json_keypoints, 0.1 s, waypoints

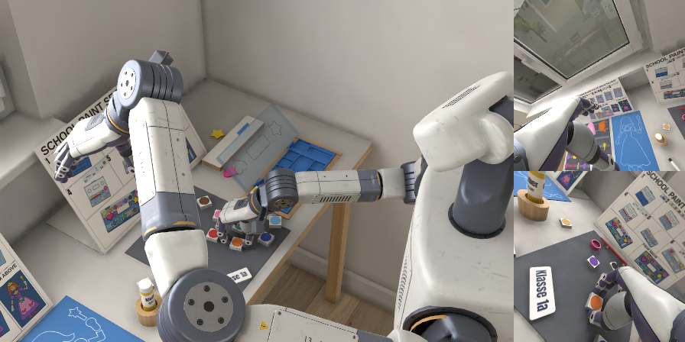R 499 -326 16, 0 0 -100, 99 -12 0, 27, tips 15 24 125, 24 66 126, 6 67 126, -10 40 66, -21 39 59. L 625 -10 518, 0 0 -100, -100 0 0, 96, tips 15 12 123, 21 -106 124, 4 -106 125, -13 -107 122, -28 -104 102. Base. Camera 204 746 1310, 16 -70 -69, -98 -21 -1
{"right": {"points": [499.1, -326.2, 136.3, 475.5, -323.4, 16.4, 522.1, -329.2, 16.3], "thumb": [15.1, 24.1, 124.7], "index": [23.7, 65.6, 125.6], "middle": [6.3, 66.6, 125.6], "ring": [-9.7, 40.0, 65.8], "little": [-21.3, 38.7, 59.2]}, "left": {"points": [625.1, -9.8, 638.2, 567.1, -9.8, 518.3, 683.1, -9.6, 518.2], "thumb": [15.1, 12.0, 123.1], "index": [21.1, -105.7, 124.2], "middle": [4.0, -106.2, 125.3], "ring": [-12.5, -106.9, 121.5], "little": [-28.1, -104.4, 102.2]}, "base": [0.0, 0.0, 0.000]}

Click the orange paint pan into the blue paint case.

{"right": {"points": [499.1, -326.2, 137.3, 483.5, -324.5, 17.3, 514.0, -328.0, 17.3], "thumb": [17.1, 46.1, 118.7], "index": [22.7, 55.6, 122.6], "middle": [6.3, 57.6, 121.6], "ring": [-9.7, 40.0, 61.8], "little": [-20.2, 39.0, 55.7]}, "left": {"points": [625.0, -10.0, 637.8, 566.9, -10.0, 517.8, 682.9, -9.9, 517.7]}, "base": [-0.1, -0.2, 0.000]}
